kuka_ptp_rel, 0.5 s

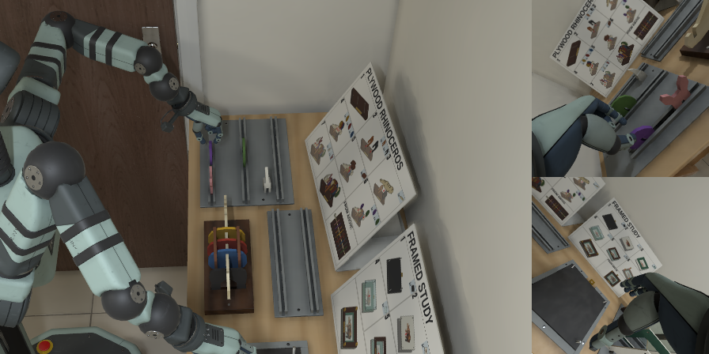R joints 156 -14 -45 126 -45 -4 -11, 454 -307 258, 0 0 -100, 100 0 0, 81, tips 13 -10 103, 18 89 104, 3 90 105, -11 90 102. L joints 141 90 31 120 49 20 -68, 438 387 86, 1 -1 -100, -100 0 -1, 10, tips 13 -23 104, 13 -55 106, 6 -37 62, -8 -34 55. Torso joints 727. Base. Camera 473 -968 1522, 5 65 -76, 100 -7 1

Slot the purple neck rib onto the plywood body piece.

L: PTP_REL {A1 -3.20, A2 -1.55, A3 -2.71, A4 -1.53, A5 -6.50, A6 0.40, A7 -2.20}
L: GRIP(9.8)
